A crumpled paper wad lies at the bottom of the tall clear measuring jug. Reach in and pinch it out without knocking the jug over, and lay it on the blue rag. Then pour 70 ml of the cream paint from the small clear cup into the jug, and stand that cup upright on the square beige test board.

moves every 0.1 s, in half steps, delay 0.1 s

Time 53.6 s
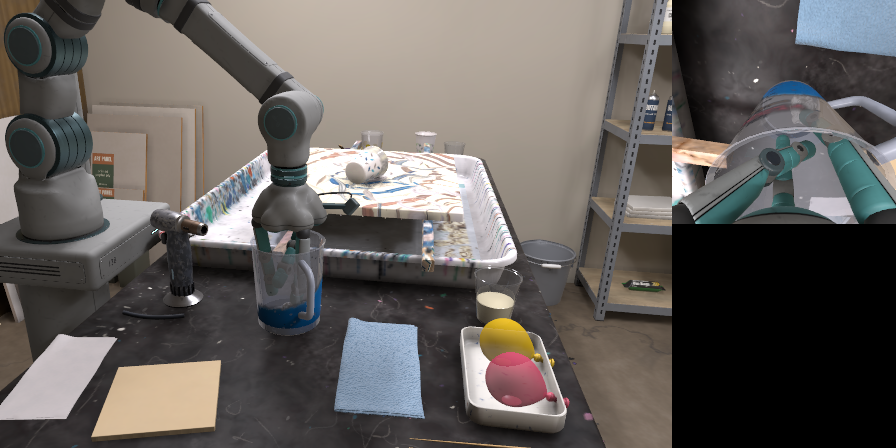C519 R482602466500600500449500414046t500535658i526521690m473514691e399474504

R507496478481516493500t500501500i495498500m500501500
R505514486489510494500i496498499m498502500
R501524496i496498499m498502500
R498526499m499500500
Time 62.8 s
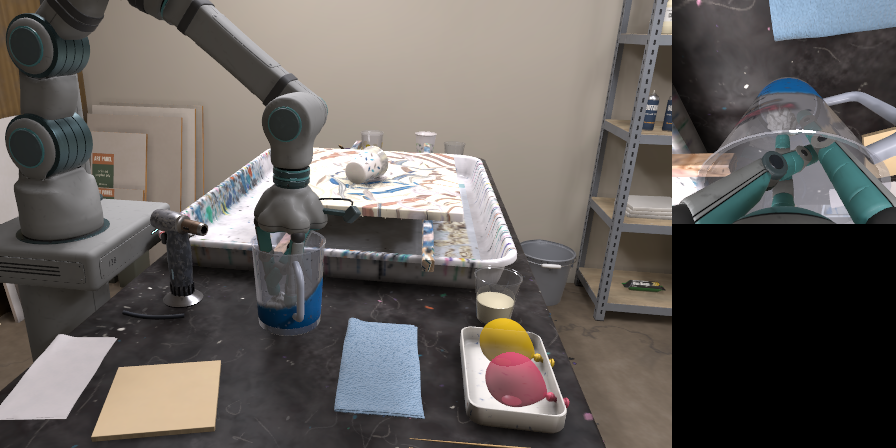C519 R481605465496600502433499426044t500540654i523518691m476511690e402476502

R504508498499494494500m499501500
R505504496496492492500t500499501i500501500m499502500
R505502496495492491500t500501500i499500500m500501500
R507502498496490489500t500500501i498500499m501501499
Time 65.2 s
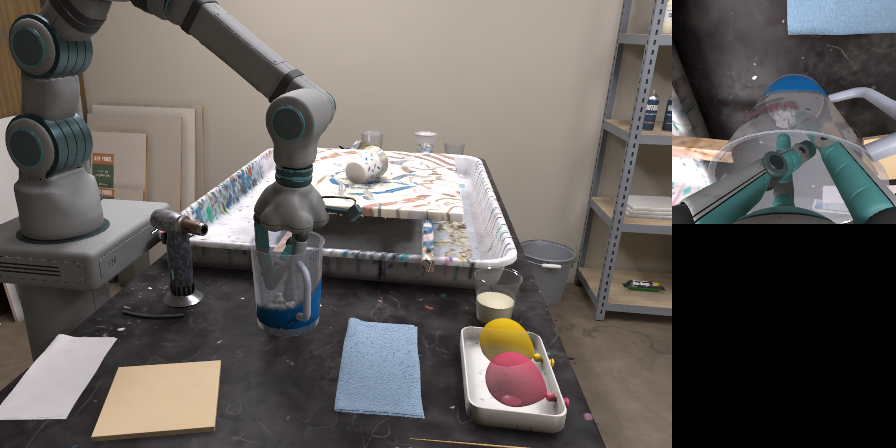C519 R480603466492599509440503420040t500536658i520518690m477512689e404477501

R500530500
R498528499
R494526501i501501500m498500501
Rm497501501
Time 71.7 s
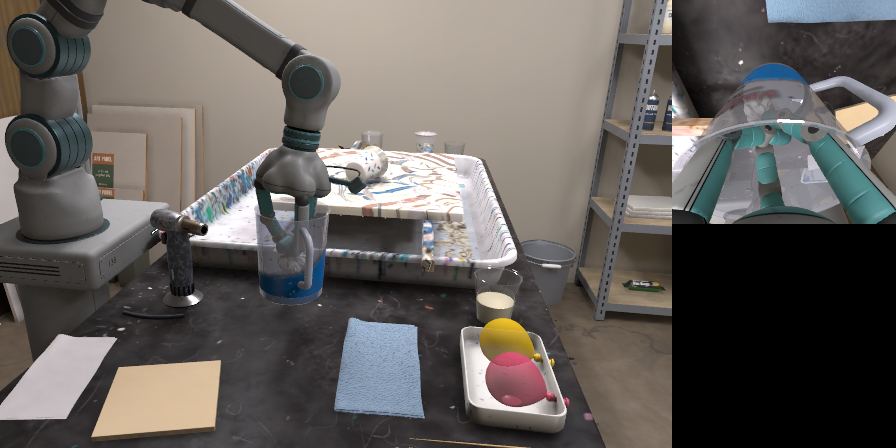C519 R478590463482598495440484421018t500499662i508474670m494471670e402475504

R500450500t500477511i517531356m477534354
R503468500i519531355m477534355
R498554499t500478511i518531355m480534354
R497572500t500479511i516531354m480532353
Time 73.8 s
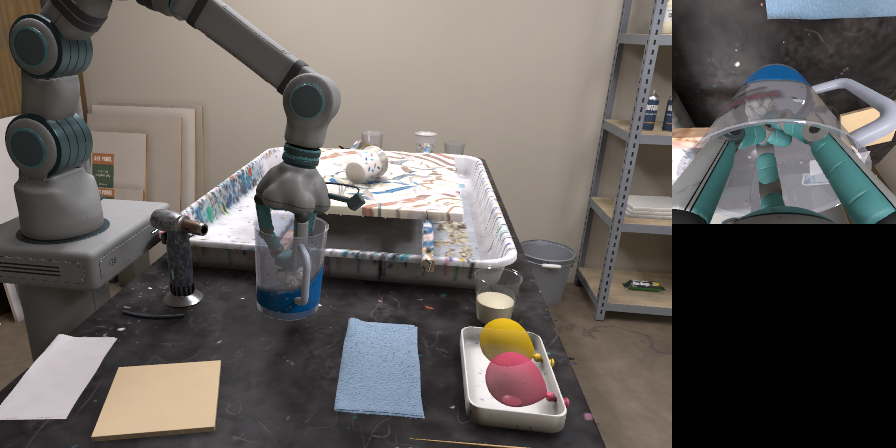C519 R478599463480598495440484421016t500500659i508476671m493473671e405477503

Ri516528354m478533354
Ri520530355m481532353
Ri517529355m481531352
R500492500i516530353m478533353
R500420500t500483511i516528353m478533354
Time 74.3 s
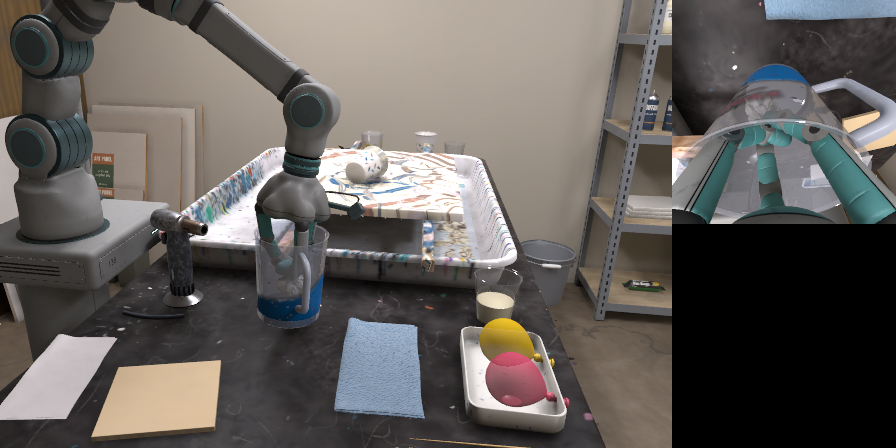C519 R478599463481598495440484421016t500500660i508476670m493473671e405477503

R502340501i519530355m481532353
R503432500i518530354m481531352
R500600500t500484511i516530353m478533353
R494562501i516528353m478533355
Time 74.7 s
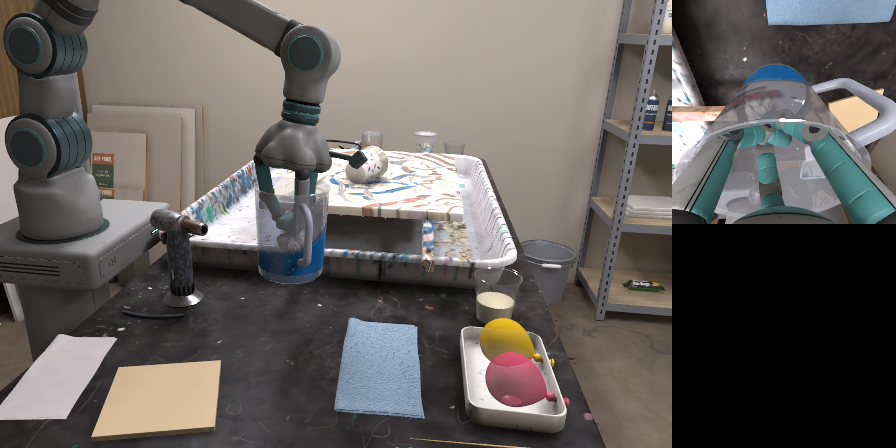C519 R478586463481598495440484421016t500500660i508476670m493473670e402475504

R500396500t500485510i519530355m480532353
R506402499i517530353m481531352
R499534502i516528353m478533354
R496598502t500486509i519530355m477533355
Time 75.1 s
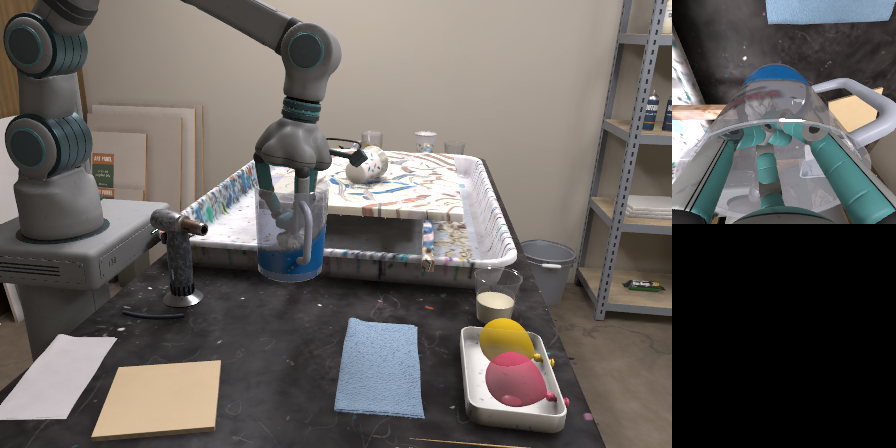C519 R478580463481598495440484421016t500500661i508476670m493473670e400474504

R499580502i517530354m480532353
R500554500t500486510i516528354m481531352
R500534500t500486511i517531355m479532353
R500516500i519530354m478532354
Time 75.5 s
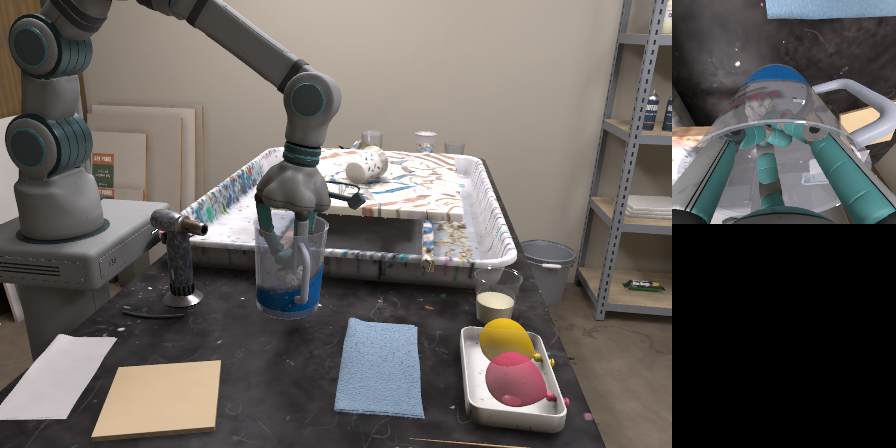C519 R478596463480598495440484421016t500500659i508477671m493473671e404477503

Ri516528353m481532353
Ri517531355m481530352
Ri519530354m479532353
Rt500485512i517529353m478532354
R501496498501500506500i519530355m481532353
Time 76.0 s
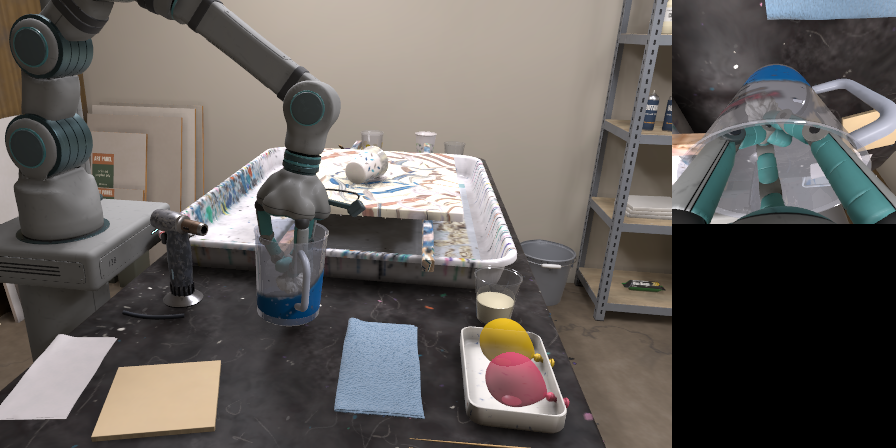C519 R478598463481598495440484421016t500501659i508477671m493473671e405477503

R503494500500500513500i517529355m481530352
R506494499499500517500t500485510i517529353m479532353
R506494499501500518500i519530355m478532354
R506494499501500518500i517529355m481532353
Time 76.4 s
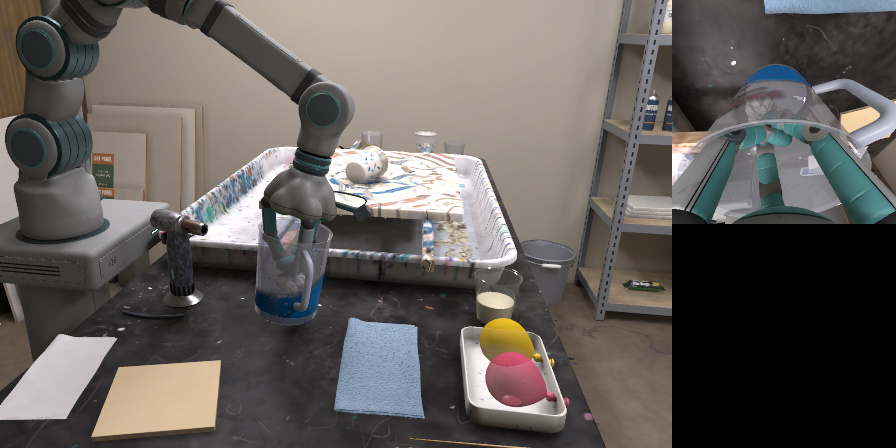C519 R478597463471596495442478421016t500501660i508477671m493473671e409479503

R506486502499500517500t500485511i519530354m481530352
R504394501500500513500t500485512i516528353m479532353
R503294500t500485511i519530355m478533355
R503412500t500485510i518530354m481532353
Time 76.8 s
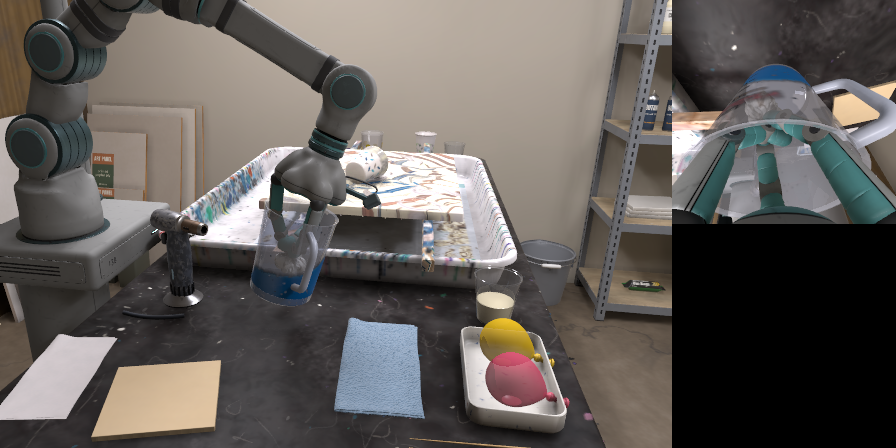C519 R479574463462592495445472421016t500500660i508476671m493473671e410478503

R499628502i516529353m481531352
R494580501i516528353m479532354
R498366499i517529354m478533355
R506372499t500486510i516528354m481532353
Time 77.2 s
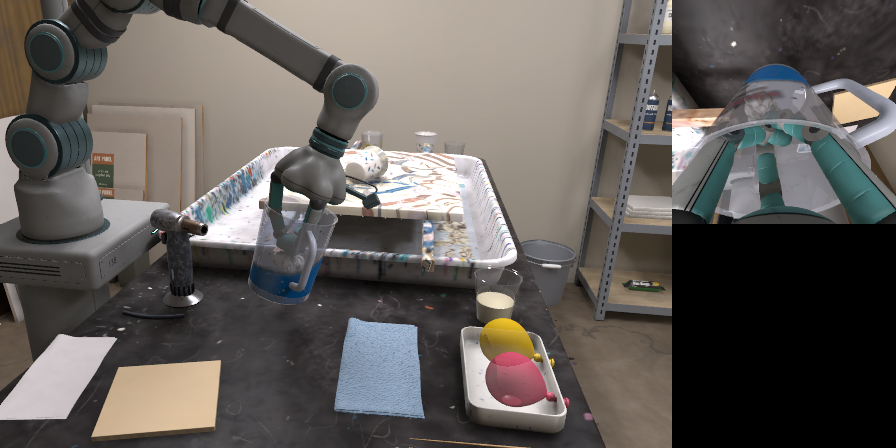C519 R479573463461592495445472421016t500500660i508476670m493473670e410479503

R499542502i519530355m481531352
R497624500i517530355m478533354
R500604500i516530353m478533355
R499572502t500487509i516528353m481532353
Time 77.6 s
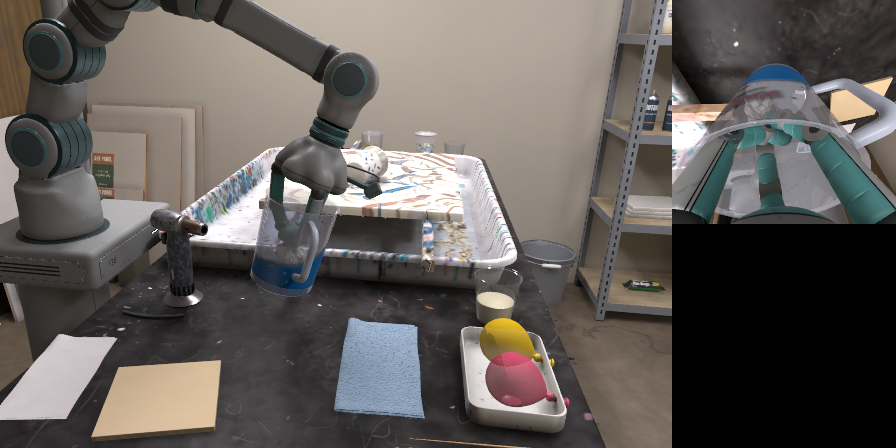C519 R479588463461592495445472421016t500500661i508476670m493473670e414482502

R499548502i519530355m481531353
R500524500t500488508i517530354m478533354
Ri516529352m478532355
Rt500487511i516527353m481532353
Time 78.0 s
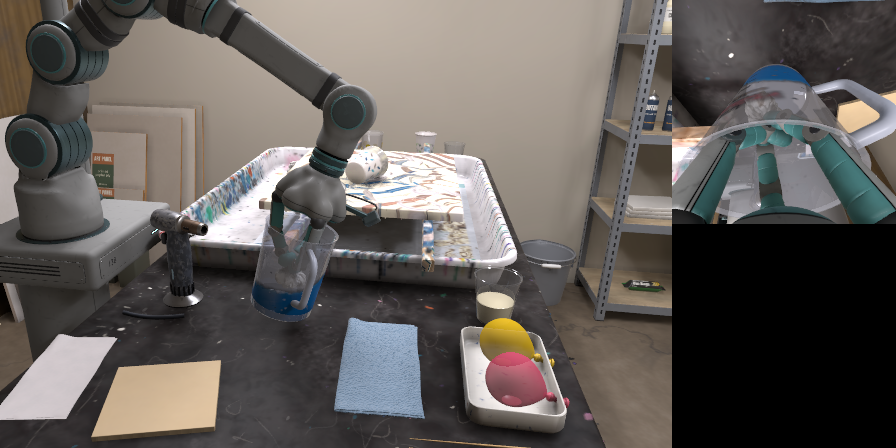C519 R479595463461592495445472421016t500501659i508477671m493473671e416484502

Ri517529353m482530352
Rt500486511i516529352m479532353
Ri516527353m478532354
R500500500500498497500t500486510i517529353m481532353
R497504500502492491500t500485511i516529352m482530352
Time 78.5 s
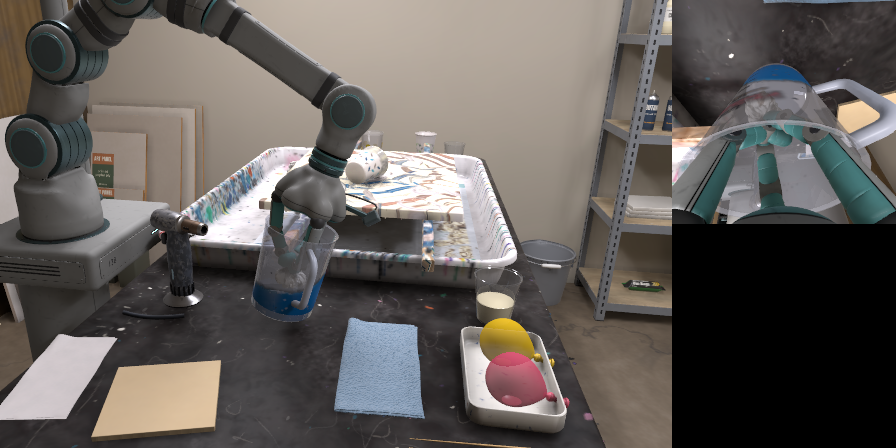C519 R479595463461592495445472421016t500501660i508477671m493473671e416484502

R494508501503488487500t500485510i516527353m479532353
R494510501502486484500t500485511i517529353m478532354
R494510501502486484500t500484512i516529352m481532353
R494508501502486484500t500485510i516527353m482530352
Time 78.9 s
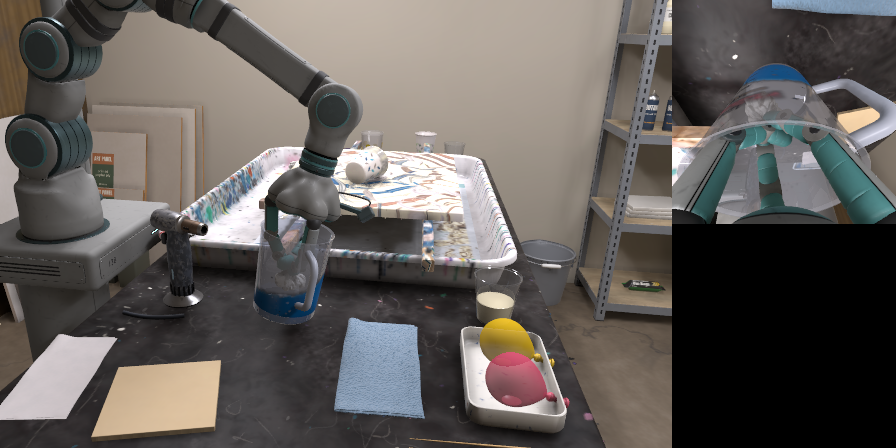C519 R478597463471596493450479416016t500501660i508477671m493473671e409480503

R493508499503486482500t500484510i517529354m479532353
R493510499503486482500i516528354m478532354e470476502
R496510499503488487500i517531355m481532353
R497512500501494493500i519530355m482530352
